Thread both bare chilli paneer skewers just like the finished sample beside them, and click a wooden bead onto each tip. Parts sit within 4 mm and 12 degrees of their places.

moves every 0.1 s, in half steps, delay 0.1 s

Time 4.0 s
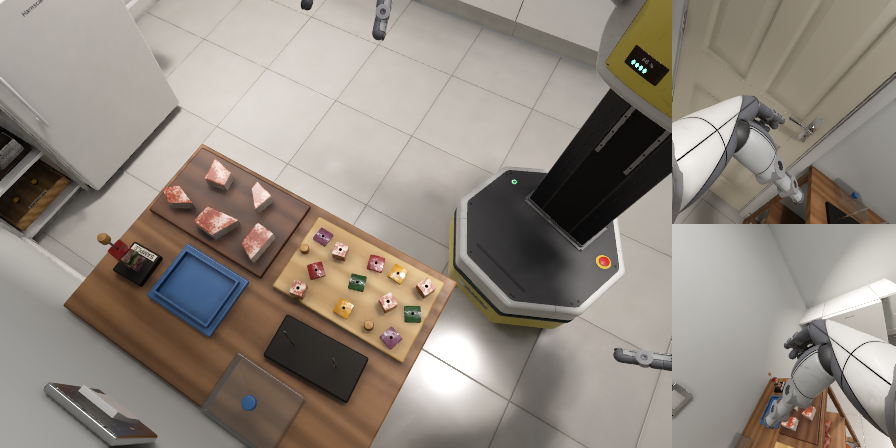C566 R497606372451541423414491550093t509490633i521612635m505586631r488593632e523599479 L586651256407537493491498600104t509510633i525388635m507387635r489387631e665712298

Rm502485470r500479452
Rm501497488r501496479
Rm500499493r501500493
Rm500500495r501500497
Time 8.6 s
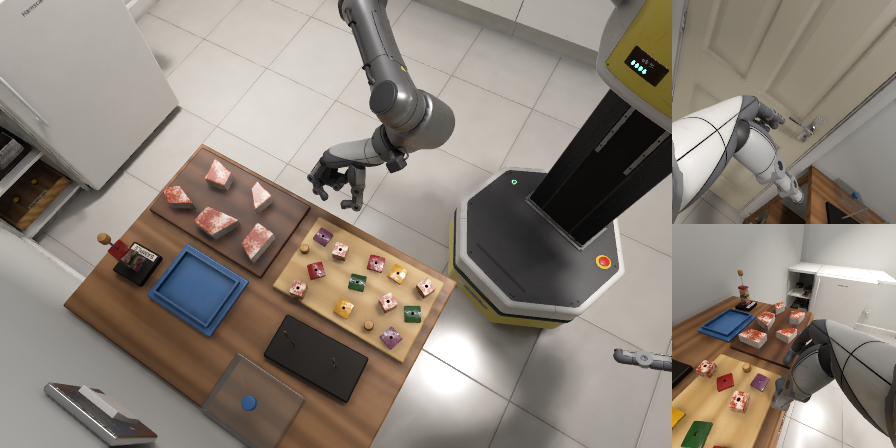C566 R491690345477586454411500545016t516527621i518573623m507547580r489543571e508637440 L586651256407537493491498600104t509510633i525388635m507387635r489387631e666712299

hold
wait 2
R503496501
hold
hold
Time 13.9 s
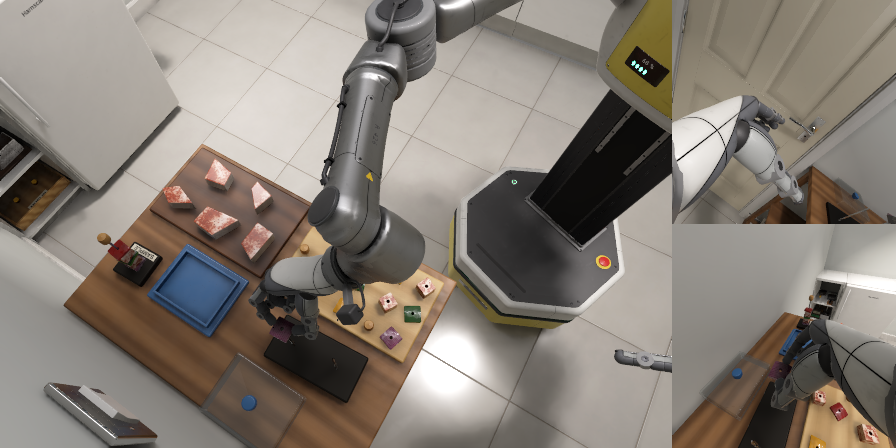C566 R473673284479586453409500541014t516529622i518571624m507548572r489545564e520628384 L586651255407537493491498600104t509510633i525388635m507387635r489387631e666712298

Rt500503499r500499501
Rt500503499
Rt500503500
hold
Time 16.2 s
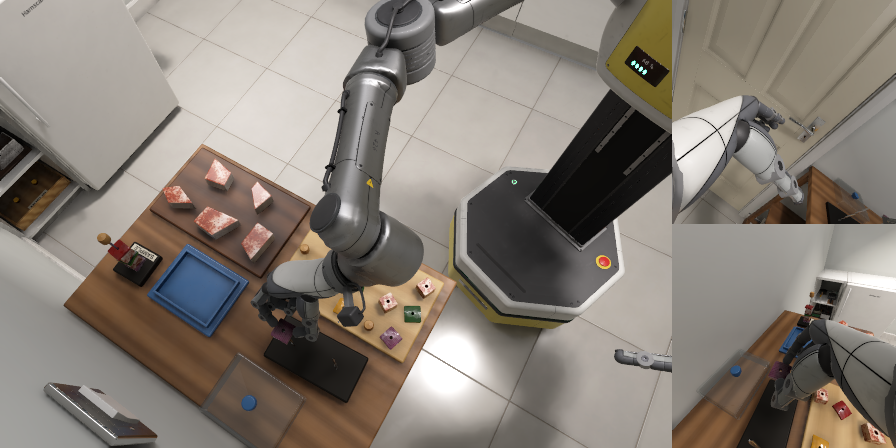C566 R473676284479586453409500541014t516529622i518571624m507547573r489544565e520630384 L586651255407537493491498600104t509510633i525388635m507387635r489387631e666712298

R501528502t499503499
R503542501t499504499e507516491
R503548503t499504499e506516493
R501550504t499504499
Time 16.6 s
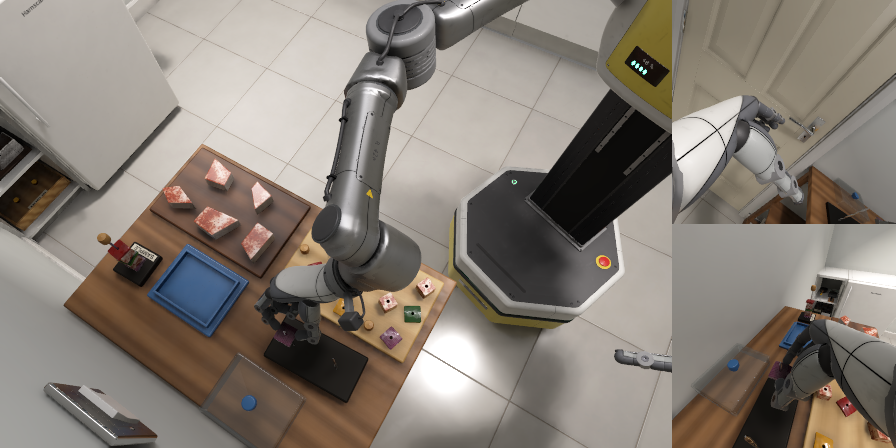C566 R473684284479586453409500541014t516529622i518571624m507547574r489544565e521633384 L586651255407537493491498600104t509510633i525388635m507387635r489387631e666712299

R501550502t499503499
R501548502t499503499
R501544504t499503499e510516492
R501538504t499504499e509506490
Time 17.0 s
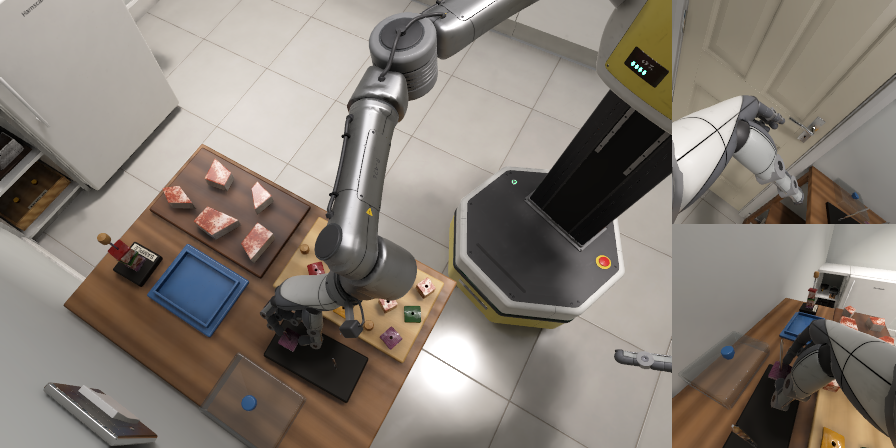C566 R473695284479586453409500541014t516529622i518571624m507547574r489544565e522638383 L586651255407537493491498600104t509510633i525388635m507387635r489387631e665712298

R503534503t499504499
R503530503t499503499
R501526504t499503499
R501520502t499503499
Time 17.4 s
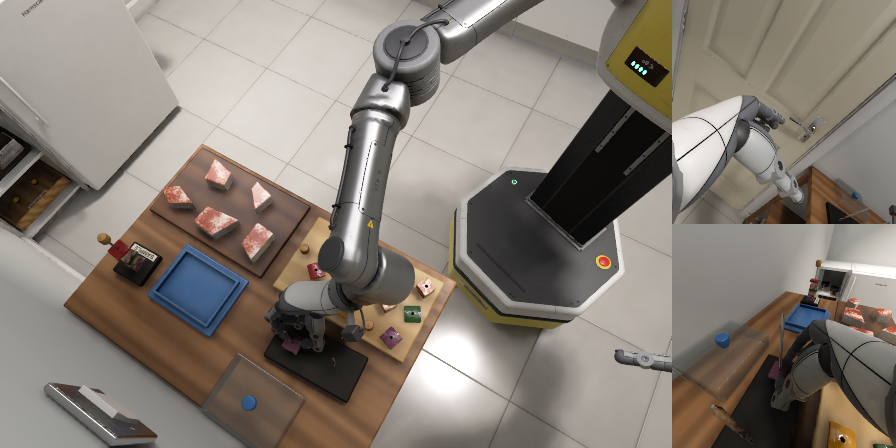C566 R473703284479586453409500541014t516529622i518571624m507547574r489544565e523640381 L586651255407537493491498600104t509510633i525388635m507387635r489387631e666712298

R501516502t499503500i500498500
R501508504t500501500i500499500
Rt500499500i500500499
Ri500501500
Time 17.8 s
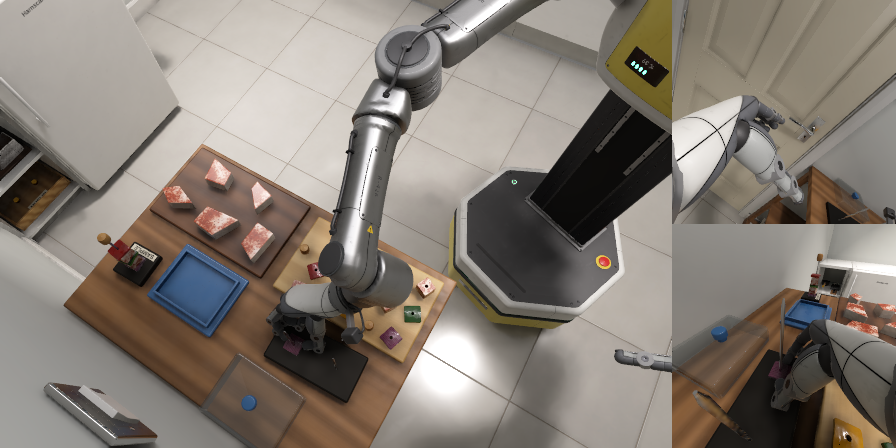C566 R473706284479586453409500541015t516529622i518571624m507547574r489544565e524642381 L586651255407537493491498600104t509510633i525388635m507387635r489387631e665712298

Rt500499500i500501500
Rt500499500i500501500
Rt500497500i500503500
hold
hold
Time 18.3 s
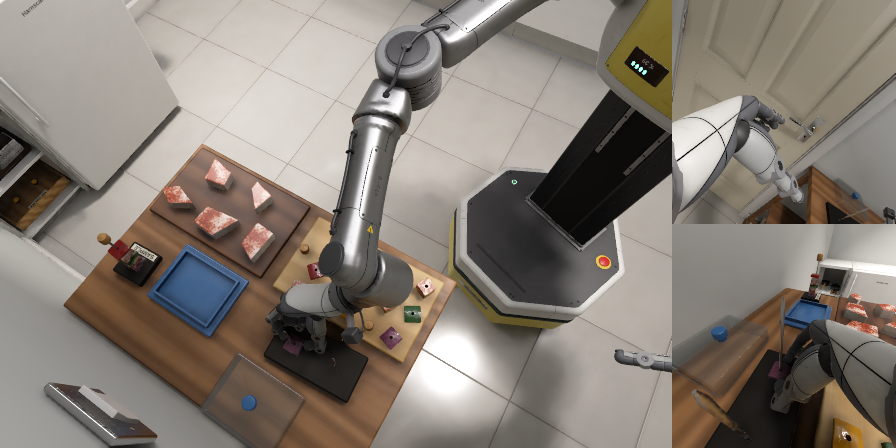C566 R473706284479586453409500541018t516526622i518574624m507547574r489544565e524642381 L586651255407537493491498600104t509510633i525388635m507387635r489387631e666712298

hold
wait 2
R504488511
R510476522498500501500
R519464540496498501500t500501500i499501500m500500503r500499503
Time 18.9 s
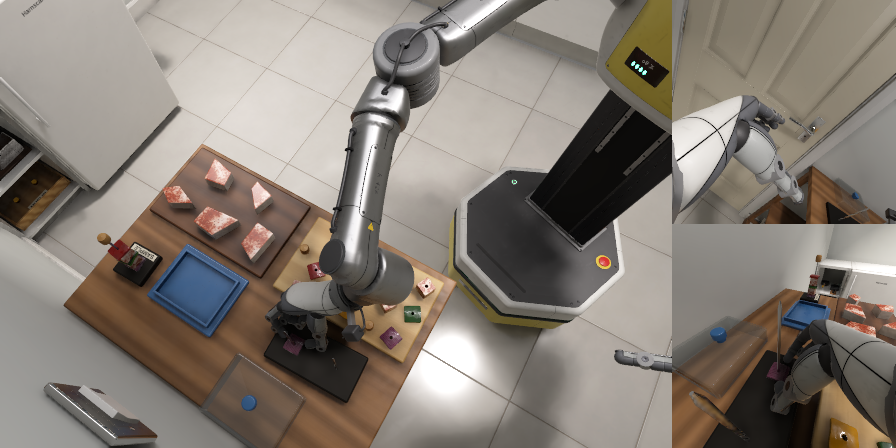C566 R474705285479586453409500541020t515525622i518575624m507547574r489544565e523641382 L586651255407537493491498600104t509510633i525388635m507387635r489387631e666712298

R529458560493498503500m500500505r500499504
R537464576489496504500i500501500m500500505r500499505
R545476584489496504500r500500503
R548486587489496504500m500500502r500500502
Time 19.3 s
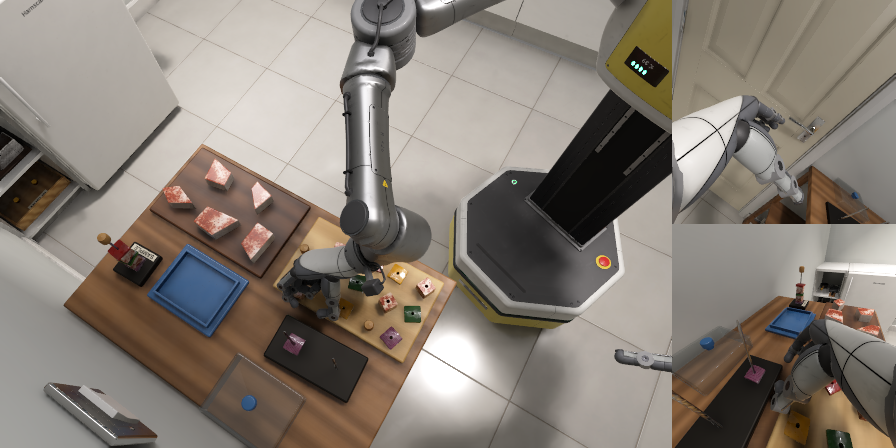C566 R481697298477581447408499539020t516526622i517576624m507547579r489543570e515637397 L586651255407537493491498600104t509510633i525388635m507387635r489387631e666712298

R548492587487496505500
R548494587486496503500e483508590
R550498586486496503500
R547500583489496504500
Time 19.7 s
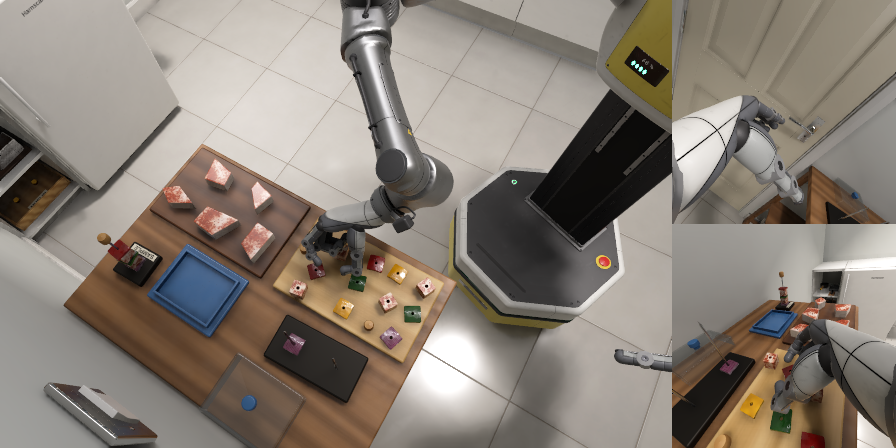C566 R491695317476575438407500536020t516526622i517576624m507547580r489543571e509636418 L586651255407537493492498600104t509510633i525388635m507387635r489387631e666712298

R543502573493498503500
R533502554
R522502535498500501500
R511500517
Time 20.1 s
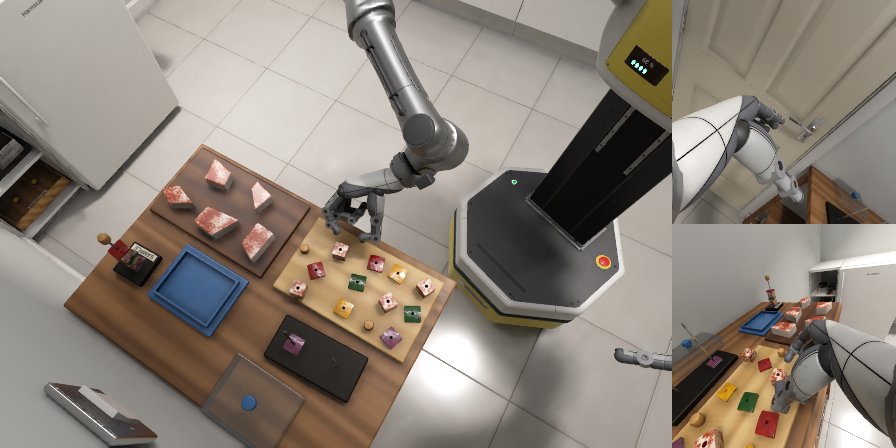C566 R498695331475571434406500535020t516526622i517576624m507547580r489543571e508637432 L586651256407537493491498600104t509510633i525388635m507387635r489387631e666712298

hold
hold
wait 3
R504498499
hold
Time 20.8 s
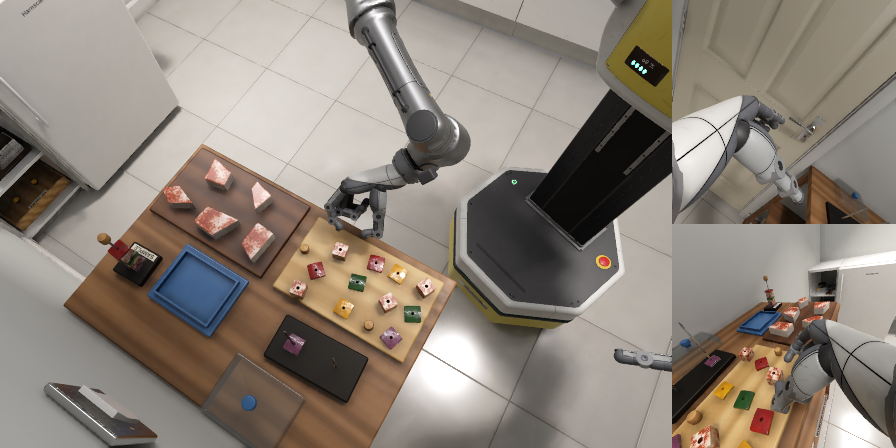C566 R499695332475571434406500535020t516526622i517576624m507547580r489543571e508637434 L586651256407537493491498600104t509510633i525388635m507387635r489387631e666712298

hold
hold
R492504495500502500500
R482512487500504500500
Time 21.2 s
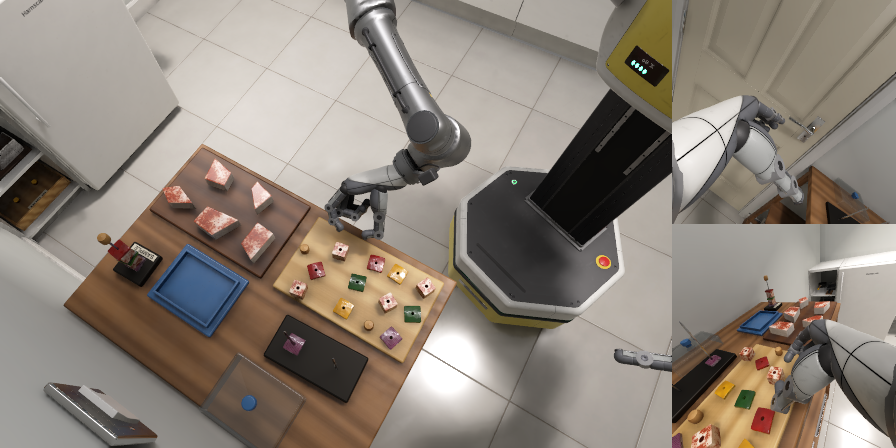C566 R499695332475571434406500535020t516526622i517576624m507547580r489543571e508637433 L586651256407537493491498600104t509510633i525388635m507387635r489387631e666712298

R478522481500506500500
R479526478500508500500
R484524480500506500500
R492520486
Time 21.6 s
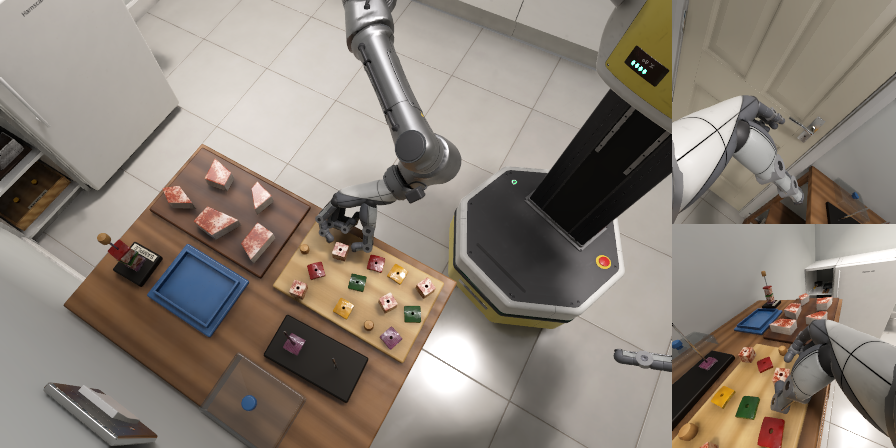C566 R494701326472571435408500540020t516526622i517576624m507547580r489543571e508641427 L586651255407537493491498600104t509510633i525388635m507387635r489387631e666712298

R498516494
R500512500t500501501i500498500
R501506502t501504501i501495500
Rt501505500i501495500
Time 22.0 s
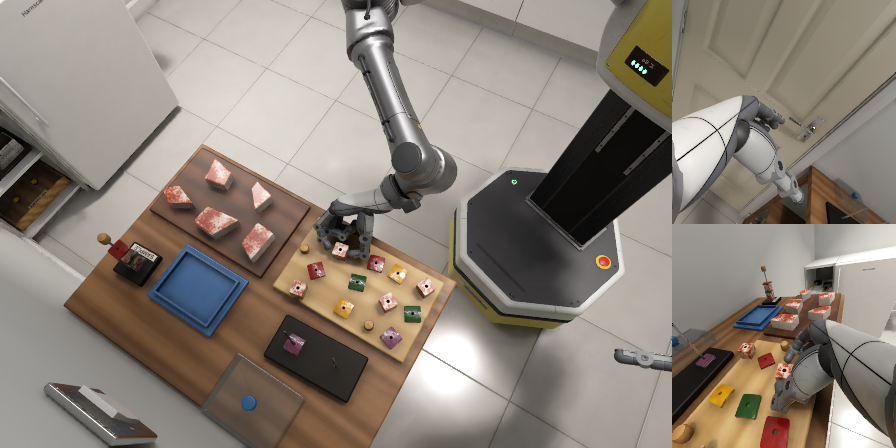C566 R493704326472571435408500540019t516526622i517575624m507547580r489543571e509643426 L586651256407537493491498600104t509510633i525388635m507387635r489387631e666712298

Rt501505500i500495500
Rt501505500i500495500
Rt501505500i500495500
Rt500502499i500497499
Rt500505498i501495497m500500497r500501497
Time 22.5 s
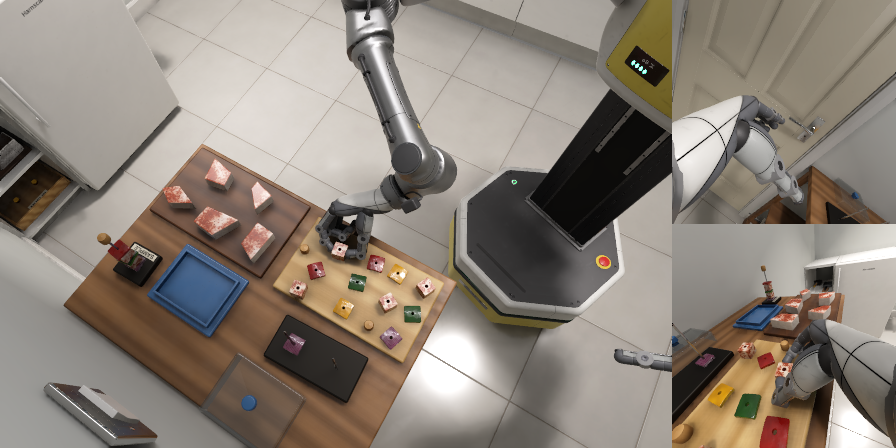C566 R493704326472571435408500540010t517532623i518570625m507547580r489543571e509643426 L586651255407537493491498600104t509510633i525388635m507387635r489387631e666712298

R501488497t500504498r500500497
R500474494t500506499i501494498m500500496r500500497
R495460487m500500497r500500497
R489448476500502500500m500500497r500500497
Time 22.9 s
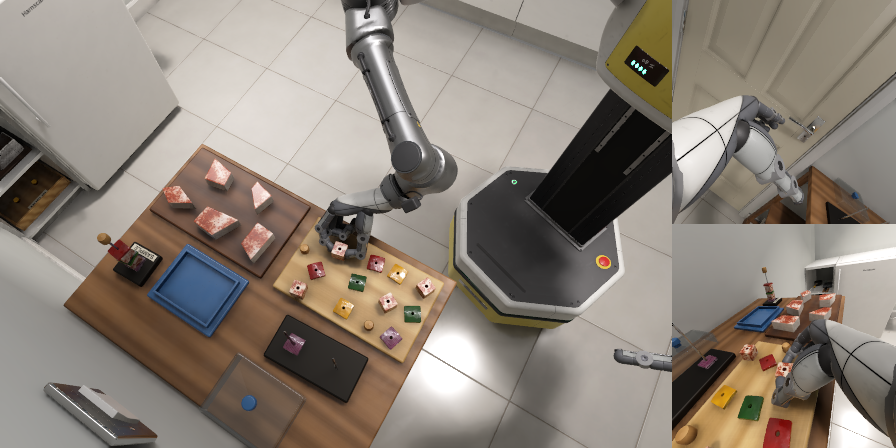C566 R493702325472571435408500540010t517532622i518569623m507547577r489543568e509642426 L586651255407537493491498600104t509510633i525388635m507387635r489387631e666712298

R481438462t500506498m500500497r500500497
R476432447500504500500
R472432438500504500500t500506498m500500497r500501498
R470436432500504500500
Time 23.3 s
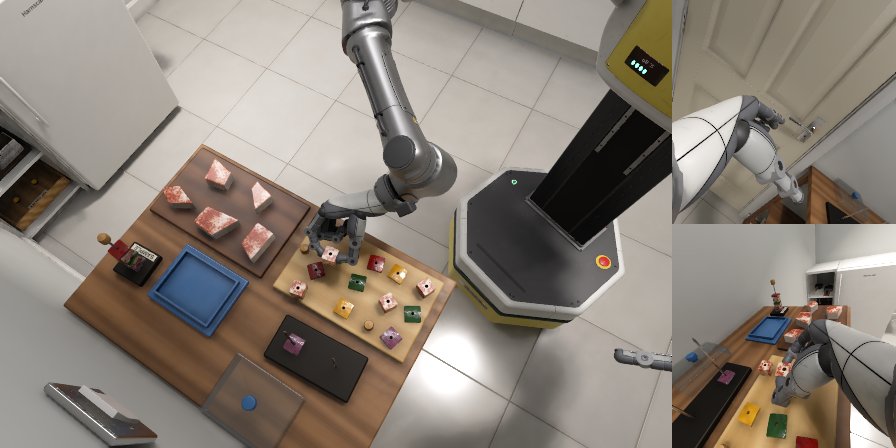C566 R488689317471571436409500541009t517533622i518569624m507547573r489544564e508636420 L586651256407537493491498600104t509510633i525388635m507387635r489387631e666712298

R468440429498504501500
R468444427498506501500t500505499m500501498r500501499
R466450427
R466458427499504503500
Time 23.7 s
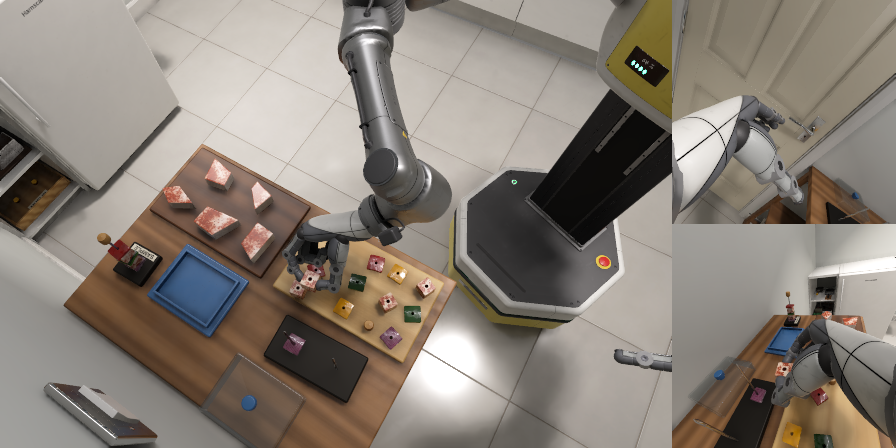C566 R481677301469571437411500545009t517533622i518569624m507547570r489545563e511630406 L586651255407537493491498600104t509510633i525388635m507387635r489387631e666712298

R469470435499504503500
R475480445
R481490462
R489496476
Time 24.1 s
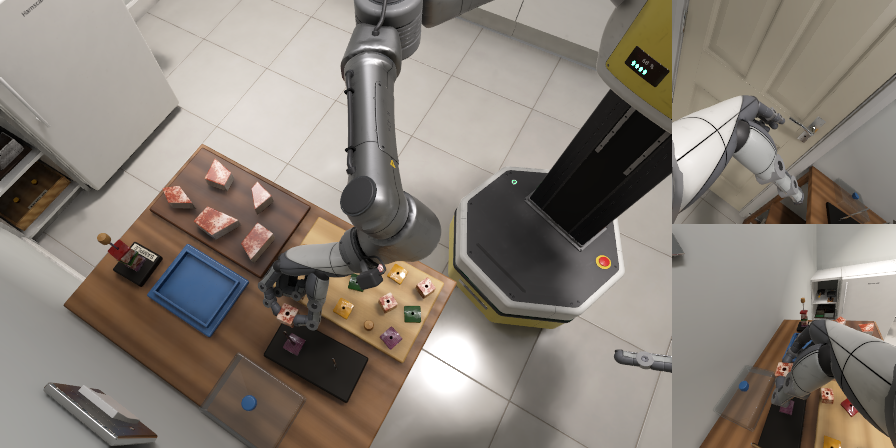C566 R474670286467571438412500547010t517532622i518569624m507548569r489545562e516627392 L586651255407537493491498600104t509510633i525388635m507387635r489387631e666712298

R495500491
R498500501
hold
hold
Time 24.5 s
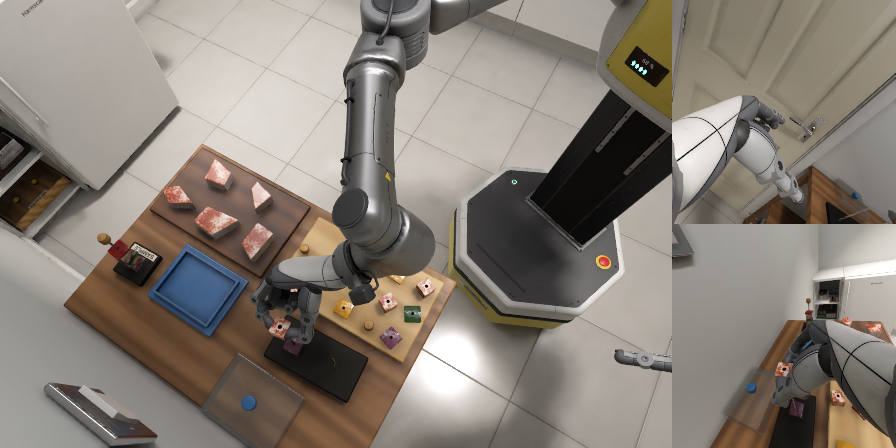C566 R472670282467571438412500547010t517532622i518569624m507548569r489545562e518627388 L586651255407537493491498600104t509510633i525388635m507387635r489387631e666712298

hold
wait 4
R501500502
R501502502
R501504504
